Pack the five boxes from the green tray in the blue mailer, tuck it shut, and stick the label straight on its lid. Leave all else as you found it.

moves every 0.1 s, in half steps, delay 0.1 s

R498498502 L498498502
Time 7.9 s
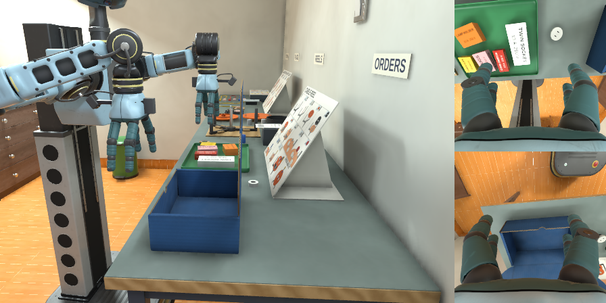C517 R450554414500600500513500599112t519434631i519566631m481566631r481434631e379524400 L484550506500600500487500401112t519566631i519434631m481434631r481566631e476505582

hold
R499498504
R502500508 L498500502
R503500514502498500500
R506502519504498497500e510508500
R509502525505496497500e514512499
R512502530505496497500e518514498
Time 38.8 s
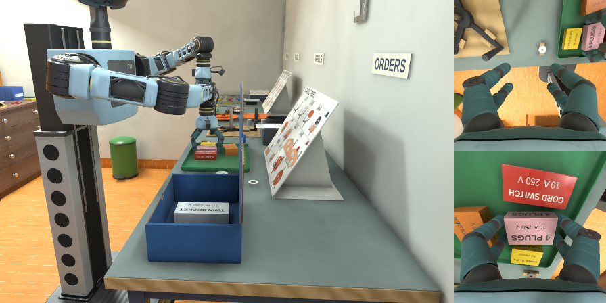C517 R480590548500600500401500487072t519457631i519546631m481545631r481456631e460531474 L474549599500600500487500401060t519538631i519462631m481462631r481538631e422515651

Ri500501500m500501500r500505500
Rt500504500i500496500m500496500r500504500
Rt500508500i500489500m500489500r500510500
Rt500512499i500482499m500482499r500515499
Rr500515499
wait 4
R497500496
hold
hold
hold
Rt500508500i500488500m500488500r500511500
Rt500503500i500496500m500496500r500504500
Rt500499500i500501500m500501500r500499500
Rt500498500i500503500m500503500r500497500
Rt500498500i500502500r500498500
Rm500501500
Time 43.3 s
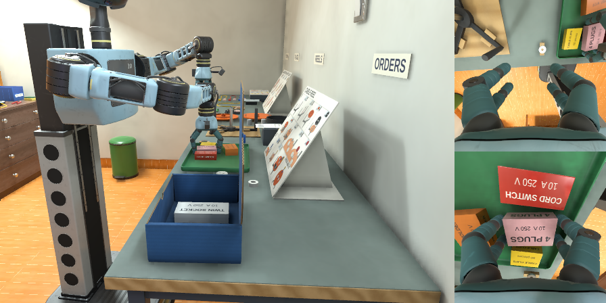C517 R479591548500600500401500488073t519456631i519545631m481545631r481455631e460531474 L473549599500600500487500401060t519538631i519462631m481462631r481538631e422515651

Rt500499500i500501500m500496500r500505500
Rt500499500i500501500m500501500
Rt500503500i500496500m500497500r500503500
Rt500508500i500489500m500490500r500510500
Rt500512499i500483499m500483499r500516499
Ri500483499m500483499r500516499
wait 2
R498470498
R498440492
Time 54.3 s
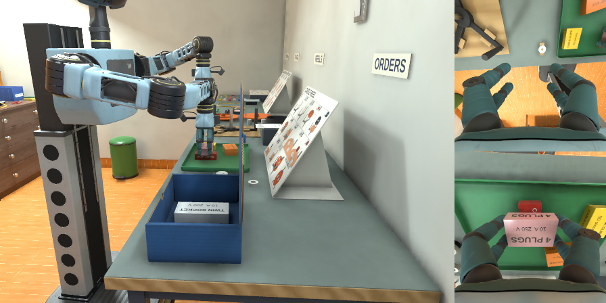C517 R479586533500600500501500600069t519459630i519544631m481543631r481458631e460531459 L473549599500600500487500401060t519538631i519462631m481462631r481538631e422515651

hold
hold
hold
hold
hold
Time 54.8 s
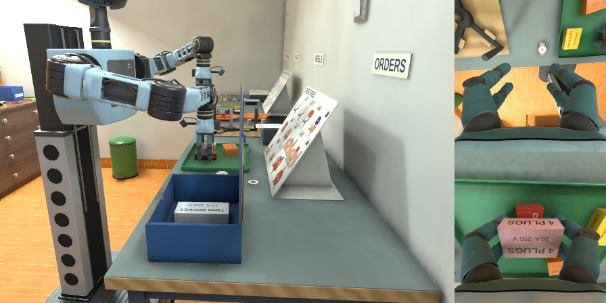C517 R479590533500600500501500600065t519460630i519541631m481541631r481460631e460532459 L473549599500600500487500401060t519538631i519462631m481462631r481538631e422515651

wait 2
R497500496
R497484496
R498464498
R500442498
R498430498
R498430498
R498438498
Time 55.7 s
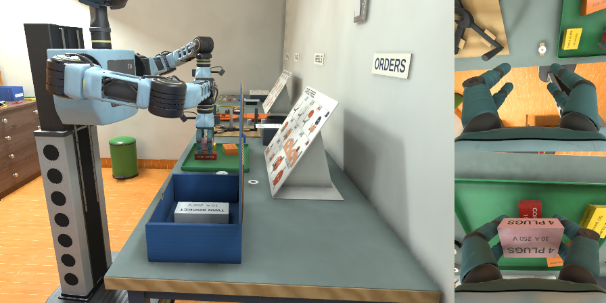C517 R479584533500600500501500600065t519460630i519541631m481541631r481460631e460529459 L474549599500600500487500401060t519538631i519462631m481462631r481538631e422515651

R498458498
R498476498
hold
hold
hold
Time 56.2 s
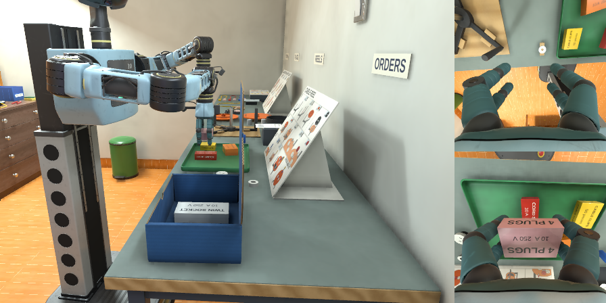C517 R479576533500600500501500600065t519460630i519541631m481541631r481460631e461526459 L474549599500600500487500401060t519538631i519462631m481462631r481538631e422515651

hold
R498520498
R498540498
R498558498500502500500
R500564498
R497562496
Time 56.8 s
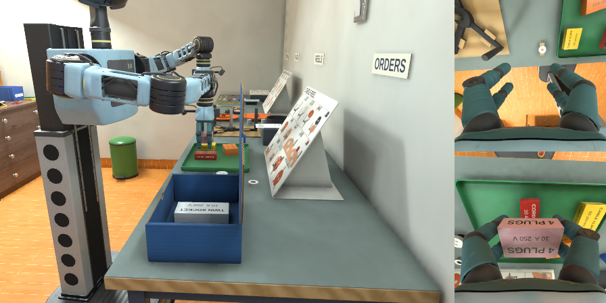C517 R479580533500600500501500600065t519460630i519541631m481541631r481460631e460528459 L473549599500600500487500401060t519538631i519462631m481462631r481538631e422515651

R498556498
R497540496
hold
R498510498
hold
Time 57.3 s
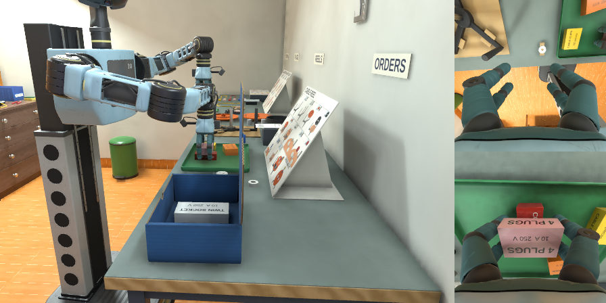C517 R479590533500600500502500600065t519460630i519541631m481541631r481460631e460532459 L474549599500600500487500401060t519538631i519462631m481462631r481538631e422515651

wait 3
R498500498
R498484498e502488500
R498464498e504480499
R498442498e506468499
R498430498
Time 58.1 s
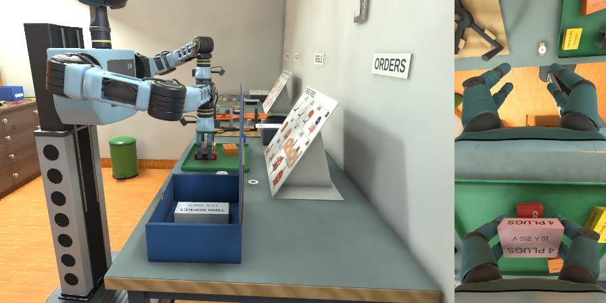C517 R479588533500600500502500600065t519460630i519541631m481541631r481460631e460531459 L474549599500600500487500401060t519538631i519462631m481462631r481538631e422515651

R498430498
R498438498
R498456498
hold
hold
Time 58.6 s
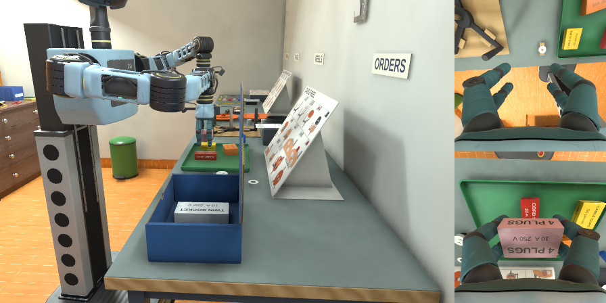C517 R479577533500600500502500600065t519460630i519541631m481541631r481460631e461526459 L474549599500600500487500401060t519538631i519462631m481462631r481538631e422515651

hold
hold
hold
R498494472
R498488441
R500478400
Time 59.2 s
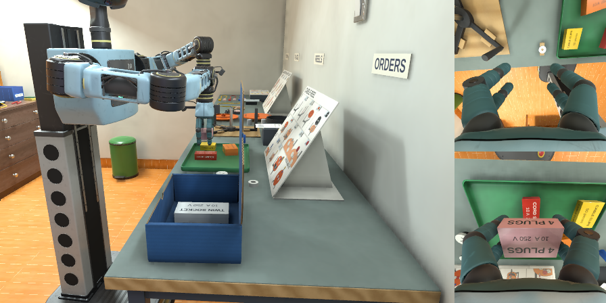C517 R479576532500600500502500600065t519460630i519541631m481541631r481460631e461525458 L474549599500600500487500401060t519538631i519462631m481462631r481538631e422515651

R498472372
R498466351
R498464343e444482369
R497466339e432482371
R499468337e424478379
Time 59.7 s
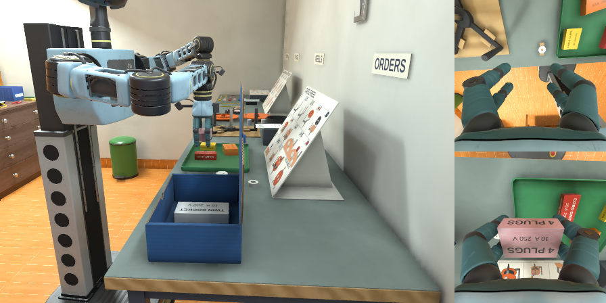C517 R480570507500600501502499600065t519460630i519541631m481541631r481460631e455524437 L474549599500600500487500401060t519538631i519462631m481462631r481538631e422515651

R498474335
R500476334
R500480333
R500484333
R500488333
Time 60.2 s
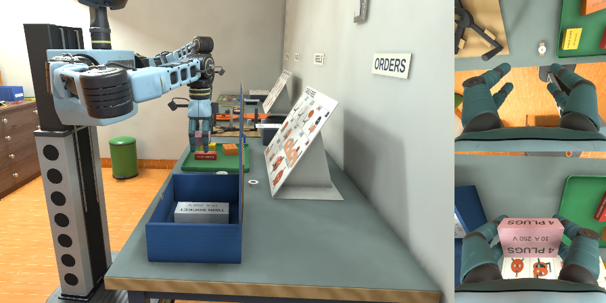C517 R480565472500600501502499600065t519460630i519541631m481541631r481460631e434521412 L474549599500600500487500401060t519538631i519462631m481462631r481538631e422515651

R500490333
R502494332
R500498333e410486459
R501502336
R500504343
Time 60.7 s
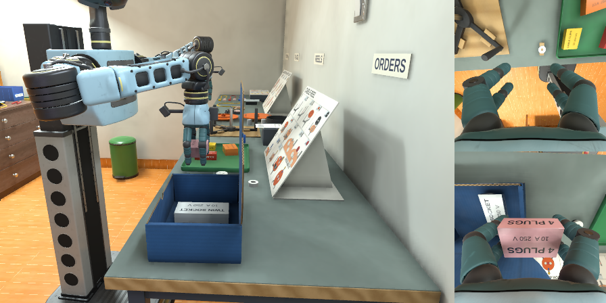C517 R481564441500600501502499600065t519460630i519541631m481541631r481460631e415519402 L473549599500600500487500401060t519538631i519462631m481462631r481538631e422515651

R499504365
R498504390
R498502429
R498500462
hold
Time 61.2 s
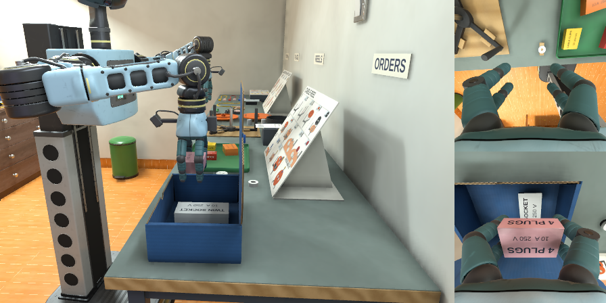C517 R481565422500600501502499600065t519460630i519541631m481541631r481460631e408519400 L473549599500600500487500401060t519538631i519462631m481462631r481538631e422515651

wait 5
R498498502
hold
hold
R493524504500498500500
R485550507
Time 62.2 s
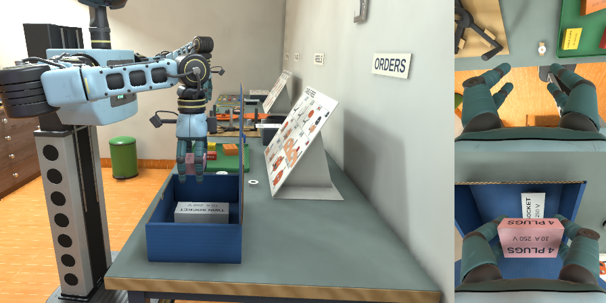C517 R481566421500600500502500600065t519460630i519541631m481541631r481460631e408519399 L473549599500600500487500401060t519538631i519462631m481462631r481538631e422515651

R477578509500496500500
R474592512
R477596509
R483588508
R491574504
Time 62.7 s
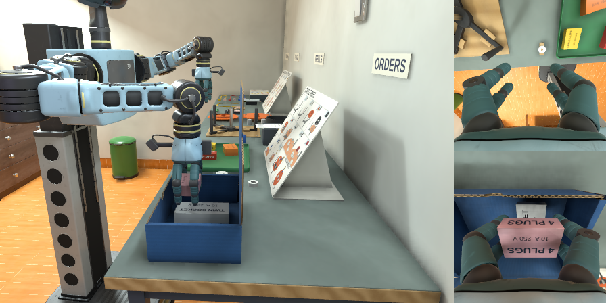C517 R477581423500600500500500600065t519460630i519541631m481541631r481460631e405521399 L473549599500600500487500401060t519538631i519462631m481462631r481538631e422515651

R494556501t500506500i500490500m500491500r500509500
R496536501t500502500i500497500m500497500r500503500
Rt500499500i500501500m500501500r500499500
R498508500t500497500i500503500m500503500r500497500
Rt500495500i500505500m500505500r500495500
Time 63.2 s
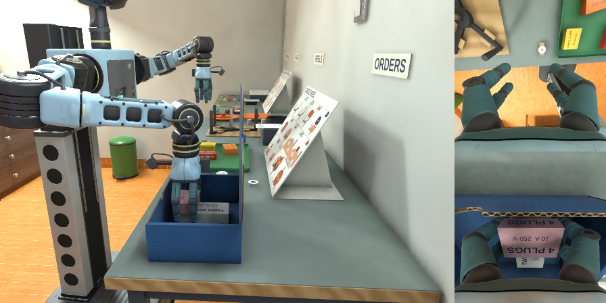C517 R477590423500600500500500600068t519459630i519543631m481542631r481458631e405523399 L473549599500600500487500401060t519538631i519462631m481462631r481538631e422515651

Rt500490500i500509500m500509500r500490500
Ri500507500m500507500r500493500
Rt500496500i500503500m500504500r500496500
Rm500501500
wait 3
R498470500
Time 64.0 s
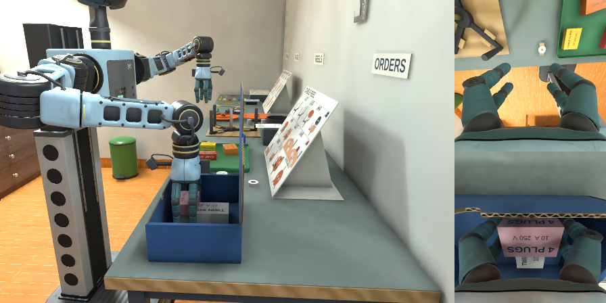C517 R477590423500600500500500600085t519450630i519550631m481550631r481450631e405523399 L473549599500600500487500401060t519538631i519462631m481462631r481538631e422515651

R498440500
R499406504500498498500
R501390514500494500500
R506394550500478498500
R510408590500460498500e549484508
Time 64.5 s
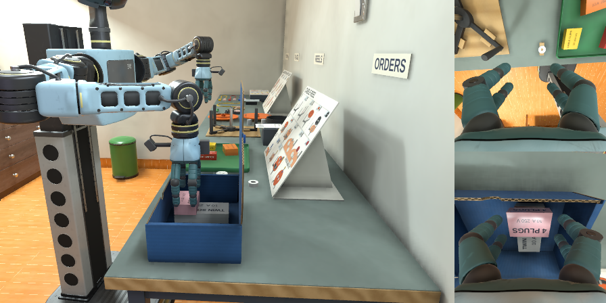C517 R477575425501600500497500600085t519450630i519550631m481550631r481450631e404521399 L473549599500600500487500401060t519538631i519462631m481462631r481538631e422515651

R512430628499446496500
R513450651502438498500t500507501i500494500m500494500r500506500
R513464659501436496500i500489500m500489500r500511500
R513476663504434497500
R518484664503434495500t500505500i500495500m500495500r500505500
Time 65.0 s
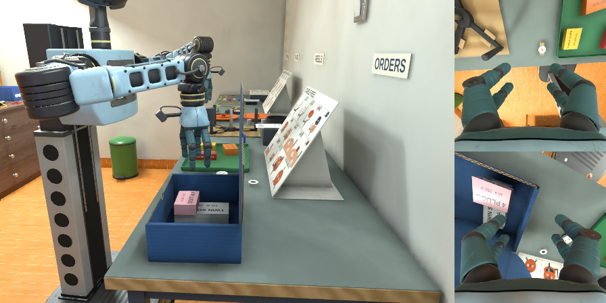C517 R480565449503600500463501593072t519455631i519544631m481544631r481457631e416519402 L473549599500600500487500401060t519538631i519462631m481462631r481538631e422515651

R520490665504434497500i500497500m500497500r500503500e613500564
R524498665505434497500t500504500
R528504664505432497500i500494500m500494500r500506500
R531514661505432497500t500500499i500499500m500499500r500501500
R537522660505432495500t500501500
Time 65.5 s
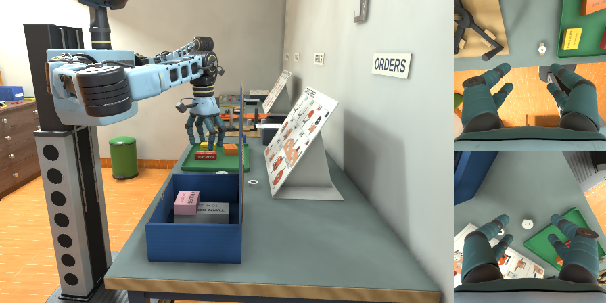C517 R485564480503600503427500568061t519460631i519538631m481538631r481462631e437520414 L474549599500600500487500401060t519538631i519462631m481462631r481538631e422515651

R541530659505434497500
R545534658507434496500
R543536657507434496500
R543534657507434496500e557508637
R539530657507434496500
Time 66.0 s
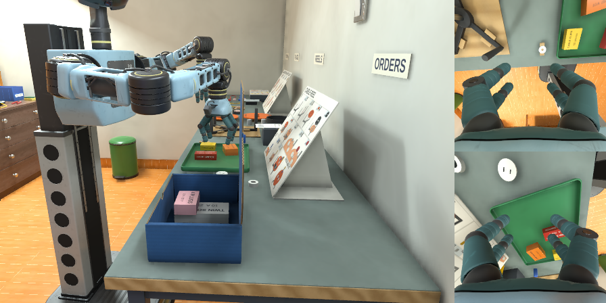C517 R493569511502600508405499530061t519461631i519539631m481539631r481462631e455523437 L474549599500600500487500401060t519538631i519462631m481462631r481538631e422515651

R537526658505434497500
R534524656505438497500
R531520651505446497500
R525516630505462497500
R517512603
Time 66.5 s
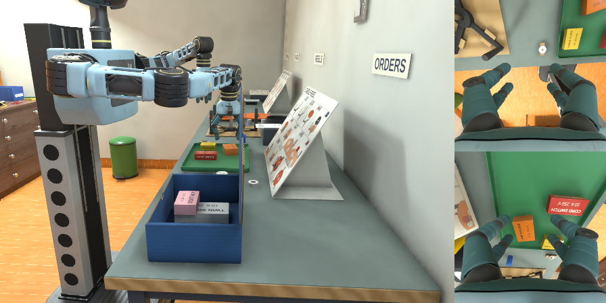C517 R500574543497599511401499487061t519461631i519539631m481539631r481462631e461524472 L474549599500600500487500401060t519538631i519462631m481462631r481538631e422515651

R511508565
hold
R502502512
hold
hold
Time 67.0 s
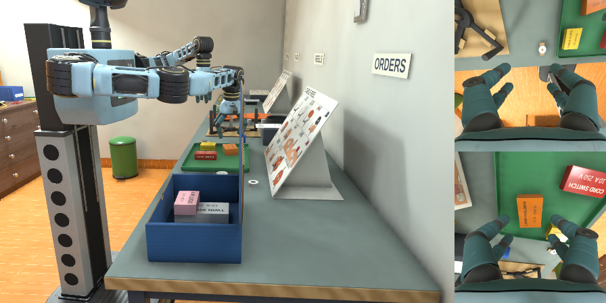C517 R502575552498599512401500483061t519461631i519539631m481539631r481462631e460524482 L473549599500600500487500401060t519538631i519462631m481462631r481538631e422515651

hold
hold
hold
R499498496
R499498494
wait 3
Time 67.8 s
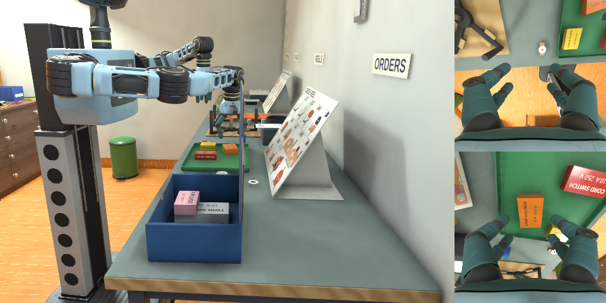C517 R502575551498599512401500483061t519461631i519539631m481539631r481462631e460524481 L474549599500600500487500401060t519538631i519462631m481462631r481538631e422515651

hold
R498520498
R498540498500498500500
R496558499
R496564499
R496562499
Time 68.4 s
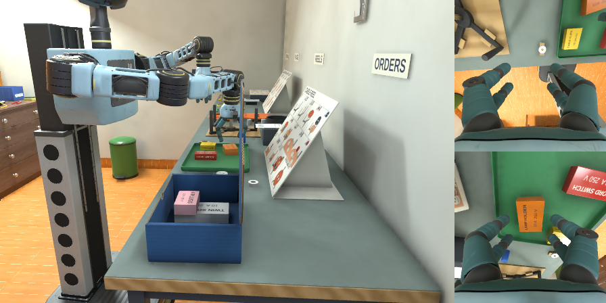C517 R502580551498599512402500483061t519461631i519539631m481539631r481462631e459526482 L473549599500600500487500401060t519538631i519462631m481462631r481538631e422515651

R498556498t500505500i500495500m500495500r500505500
R498540498
Rt500505500i500495500m500495500r500505500
Rt500505500i500495500m500495500r500505500
R498502498t500505500i500495500m500495500r500505500
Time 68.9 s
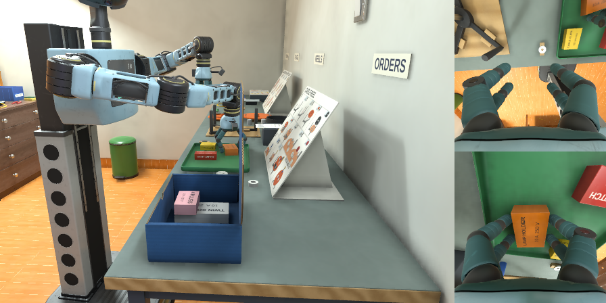C517 R502590552498599512402500482051t519466631i519534631m481534631r481466631e458531483 L474549599500600500487500401060t519538631i519462631m481462631r481538631e422515651

Rt500505500i500495500m500495500r500505500
Rt500501500i500498500m500498500r500502500
Rt500505499i500492499m500492499r500507499
Rt500509498i500486497m500486497r500513497
R498494498t500511497i500484496m500484496r500516496e503488504
R498470498e504480499
R498440492t500509498e508468490
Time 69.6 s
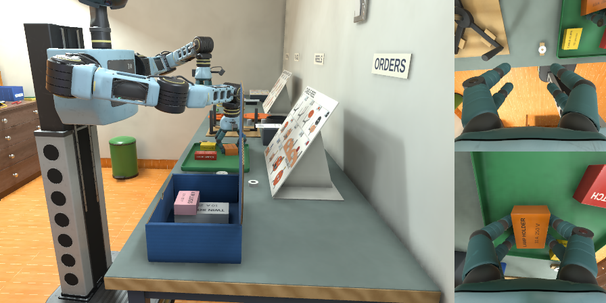C517 R502590552498599512402500482044t519470631i519531631m481531631r481470631e458531483 L474549599500600500487500401060t519538631i519462631m481462631r481538631e422515651

R499420465500504500500
R500412433500510500500
R504420391500524500500
R505426364500538500500
R505434346500550500500e497478356
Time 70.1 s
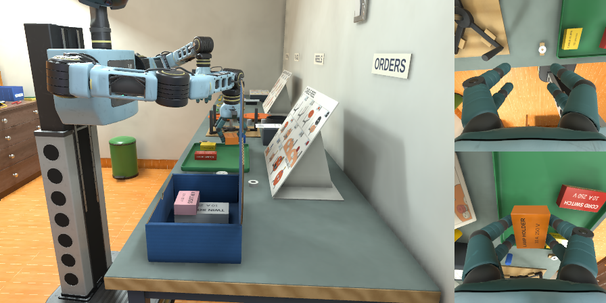C517 R503576542499599512401501489044t519470631i519531631m481531631r481470631e461525473 L474549599500600500487500401060t519538631i519462631m481462631r481538631e422515651

R502434340498558500500e485474358
R495432340498560500500e474474363
R486428342498562500500e465474370
R464428348498562500500e453474371
R443430354498562500500
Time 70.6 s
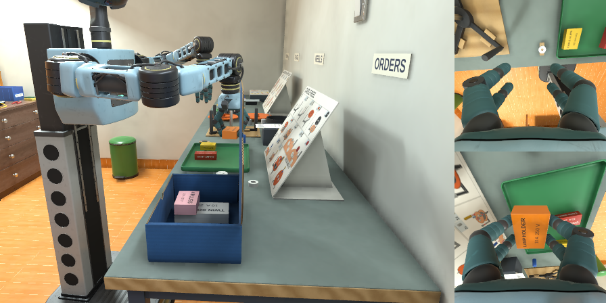C517 R503563512505599511404501526044t519470631i519531631m481531631r481470631e458520445 L474549599500600500487500401060t519538631i519462631m481462631r481538631e422515651

R424442359498562500500
R415456358498562500500
R426476350498562500500
R442494340500562500500
R461508332500562502500e388502405
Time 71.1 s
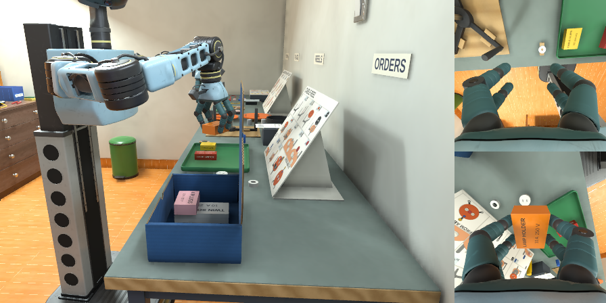C517 R490554485510599508422503563044t519470631i519531631m481530631r481470631e444518421 L473549599500600500487500401060t519538631i519462631m481462631r481538631e422515651

R475516330500562502500e385504418
R487520327500562502500e390502433
R493524328500562502500e394500444
R499524327500562500500
R499526329500560500500
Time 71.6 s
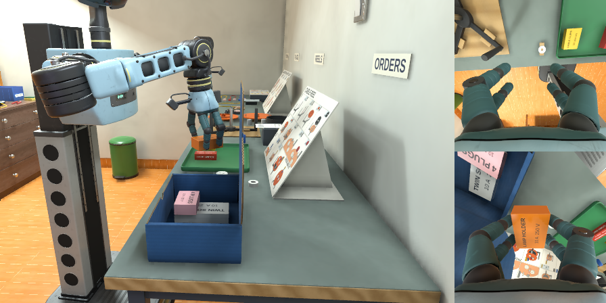C517 R486558449512599505457501590044t519470631i519531631m481530631r481470631e419518403 L473549599500600500487500401060t519538631i519462631m481462631r481538631e422515651

R499526329500560500500
R499526329500560502500
R500526331500556502500
R499524339500548502500
R499522359498534500500
